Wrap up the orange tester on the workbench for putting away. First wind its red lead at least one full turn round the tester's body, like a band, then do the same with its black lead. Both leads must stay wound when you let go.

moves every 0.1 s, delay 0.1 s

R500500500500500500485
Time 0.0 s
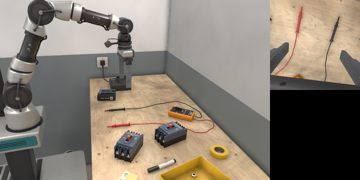C523 R490603507500600500472500596128e408516480

R508502501499503498500
R519505504498507495500
R538510508496514491500
R556514512495521486500
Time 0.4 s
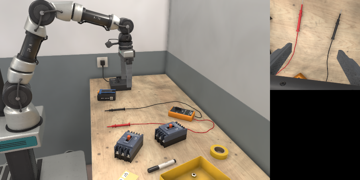C523 R493604508503600499475502597113e408516481

R572518516495527482500
R581520518495531479500
R586520519497532476500
R588521519498532474500
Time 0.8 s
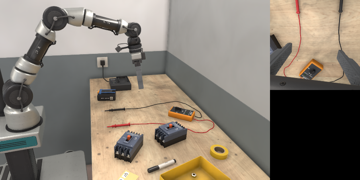C523 R514609512518598490504509599113e417523489

R587524517500530474500
R584531515501527475500
R573541509501521480500
R558551502501514486500
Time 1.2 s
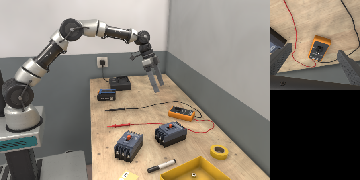C523 R540617517537591480537505593113e429537501

R541551497501508491500
R527545494
R516531495
hold
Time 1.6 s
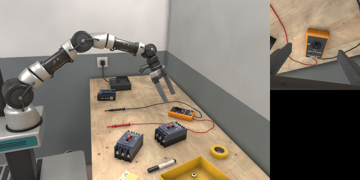C523 R552631517544587477546500589113e439551506

hold
hold
hold
hold
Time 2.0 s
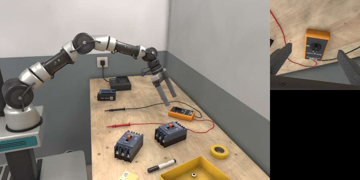C523 R554634516545587477546500589113e440553507

R500502500
R502510500
R505520501500499500500
R509529500
R512534498
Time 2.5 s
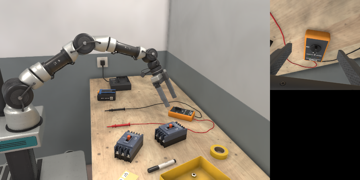C523 R554636516544587477546500589113e441555507

R515536495500499500500
R516536494
R515532493
R513525495
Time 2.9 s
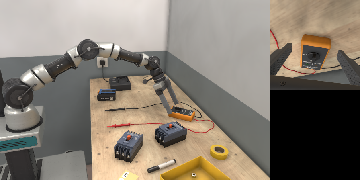C523 R558647515545587478545500589113e445562507

R509516496
hold
hold
hold
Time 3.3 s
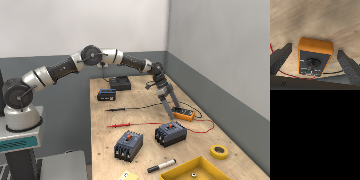C523 R561653514545587478545500589113e448568506

hold
R500501500500500500460
R500501500500500500460
R500500500500500500460
R500501500500500500460
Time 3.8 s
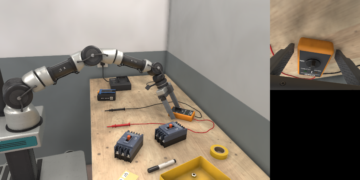C523 R562653514545587478545500590091e448568506

R500501501500500500490
R500501500500500500490
R500501500500500500490
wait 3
R499495500
R497485499
R493469499500499500500
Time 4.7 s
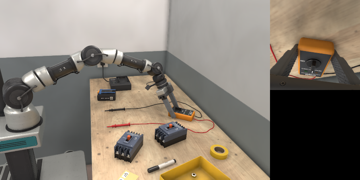C523 R562653514545587478545500589076e448568506

R490449499500498500500
R486435499500495500500
R482427500500490500500
R479423501500485501500
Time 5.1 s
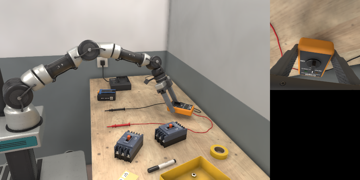C523 R559642513545587479543500590076e445559505

R477421503500481501500
R476424506500477501500
R476428508500471500500
R478452513500464500500
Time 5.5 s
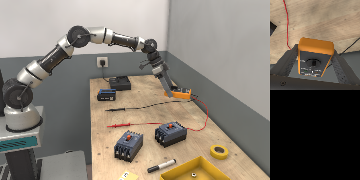C523 R552619514547587487526500596076e436542498

R483490517500458500500
R486529518500457500500
R486556516500461499500
R482568508501470498500
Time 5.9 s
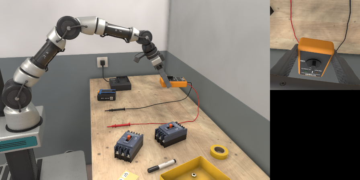C523 R547611518548588507486500599076e430532488

R475572500501480498500
R471571493
R469566489
R473557489
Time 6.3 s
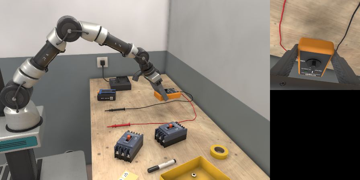C523 R542629520546587519461500592076e433532480

R479547491
R486537494
R493529497
R497521498
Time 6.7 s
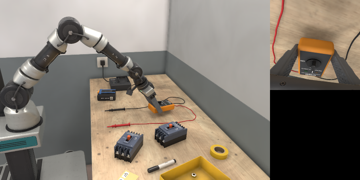C523 R533648517545587521459500591076e435533479

R499513499
hold
hold
hold
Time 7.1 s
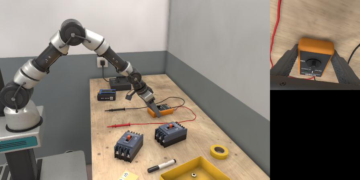C523 R533653517546587521459500591076e437535479

R499501500500500500522
hold
hold
hold
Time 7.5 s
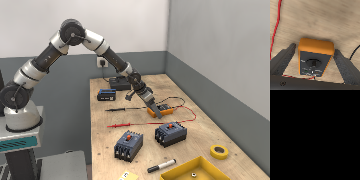C523 R533653516546586521459500591098e437535479

R499499500
R496490498
R490478495
R481461490500500502500
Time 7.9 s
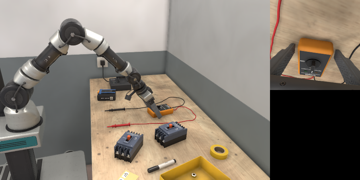C523 R532652516546587521459500591098e436535479

R471450484499501504500
R457454472497504511500
R443466460495507518500
R433481449493510524500
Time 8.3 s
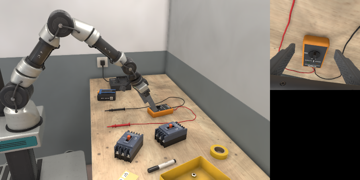C523 R523639511541589519461499592098e427526476

R428490443492512528500
R429495444491513528500
R434496447491512527500
R446498457492510522500
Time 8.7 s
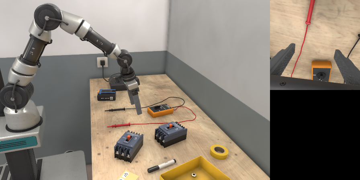C523 R502635495518598508473497596098e417519473

R459498468493508517500
R475499480
hold
R495500496
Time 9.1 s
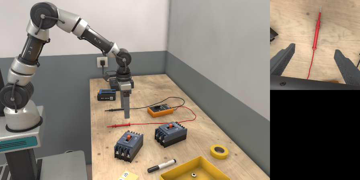C523 R490635485502600501481500598098e415518472

hold
hold
hold
R500510500500500500460
R499520501500499500460
